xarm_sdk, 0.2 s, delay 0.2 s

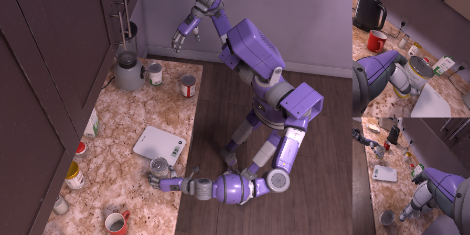R 266 -325 386, 0 0 -100, 100 0 0, 96, tips 15 -12 123, 21 106 124, 4 106 125, -13 107 122. L 653 6 114, -11 -91 -39, -99 12 0, 67, tips 15 -5 125, 20 -87 125, 3 -88 125, -13 -87 122. Camera 963 569 1377, -34 -48 -81, -82 58 0
right.set_servo_cartesian([266.4, -325.2, 386.2, -180.0, 0.0, 90.0])
right.set_gripper_position(850)
right.move_thumb(14.9, -12.0, 123.1)
right.move_index(21.1, 105.6, 124.2)
right.move_middle(3.9, 106.3, 125.3)
right.move_ring(-12.6, 106.7, 121.6)
left.set_servo_cartesian([652.6, 5.8, 114.4, 179.5, -66.9, -96.4])
left.set_gripper_position(598)
left.move_thumb(15.3, -5.4, 124.6)
left.move_index(20.2, -87.5, 125.3)
left.move_middle(3.5, -88.3, 125.3)
left.move_ring(-13.2, -87.2, 121.7)

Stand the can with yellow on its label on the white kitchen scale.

right.set_servo_cartesian([266.0, -325.3, 386.2, -180.0, 0.0, 90.0])
left.set_servo_cartesian([607.2, -81.4, 110.5, 179.4, -66.9, -110.5])
left.set_gripper_position(468)
left.move_thumb(18.4, -48.8, 115.8)
left.move_index(20.1, -62.5, 122.4)
left.move_middle(4.1, -74.6, 123.4)
left.move_ring(-12.4, -80.9, 121.5)
